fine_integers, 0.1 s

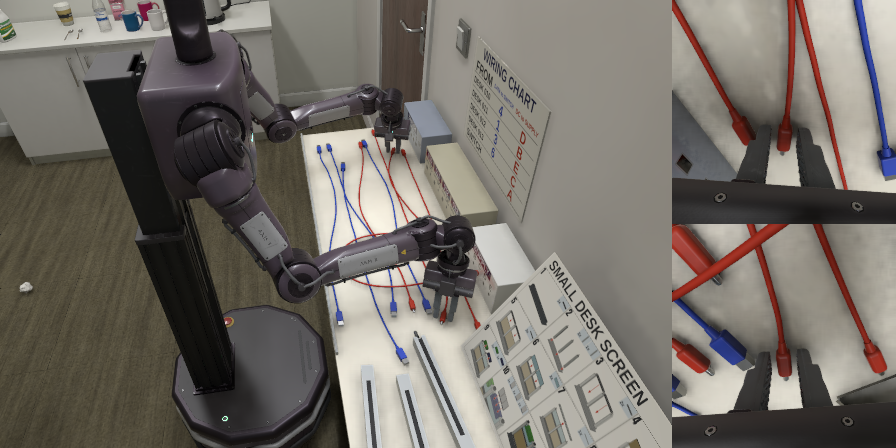R 525 -297 765, -12 -23 -97, 88 -47 0, 22. L 570 413 768, 11 24 -96, -91 40 -1, 23. Base. Camera 210 -1009 1699, 8 75 -65, 99 -14 -4
52528,-29662,76505,25659,15310,-3398,2249,57018,41251,76761,-15879,24334,2037,2253,0,0,0

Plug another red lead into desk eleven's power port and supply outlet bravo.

52474,-29769,76417,25661,15300,-3373,2249,56958,41282,76581,-15888,24348,2053,2253,15,-2,0
